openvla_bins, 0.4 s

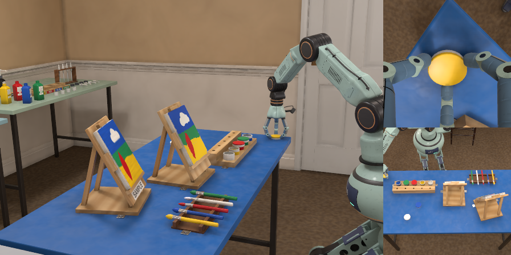R 407 37 2184, 2 97 25, -21 25 -95, 47, tips 0 -31 146, 28 16 146, -27 16 146. Base. Camera 608, -1 -97 -25

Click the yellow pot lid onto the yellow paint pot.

128 108 123 128 128 128 58 128 128 128 128 128 128 128 128 128 128 128 128
